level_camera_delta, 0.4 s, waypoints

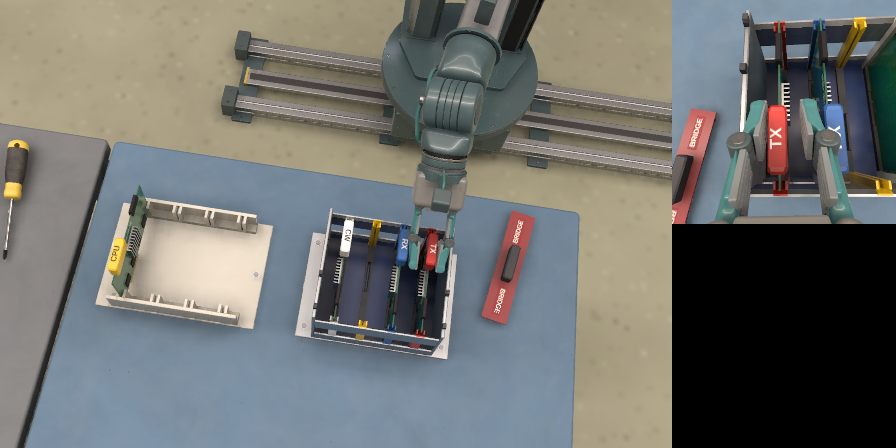R 180 1061 382, -8 67 -74, -99 2 13, 27. Base. Camera 1182, 4 92 38, 100 -4 0

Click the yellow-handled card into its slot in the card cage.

R476445499504500499509 B500500500
